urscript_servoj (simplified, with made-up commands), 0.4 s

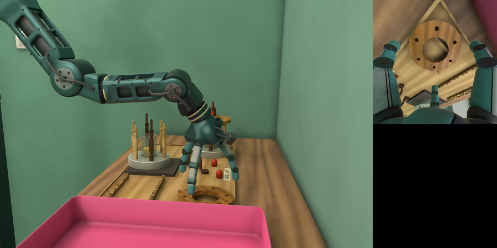R joints -9 32 63 15 -58 156, 606 107 79, -1 0 -100, -88 -48 1, 148, tips 0 -84 153, 73 42 152, -73 42 153. Torso joints 762. Base. Camera 849 -670 387, -34 92 -21, 94 35 1
servoj([-0.1547, 0.5499, 1.1027, 0.2663, -1.0097, 2.7268])
rq_move(0)
set_thumb([0.000, -0.084, 0.153])
set_index([0.073, 0.042, 0.152])
set_middle([-0.073, 0.042, 0.153])
set_torso([0.762])
set_base([0.000, 0.000, 0.0000])

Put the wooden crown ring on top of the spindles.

servoj([-0.1502, 0.5796, 0.9761, 0.2158, -0.8875, 2.8033])
rq_move(1)
set_base([0.000, 0.000, 0.0001])
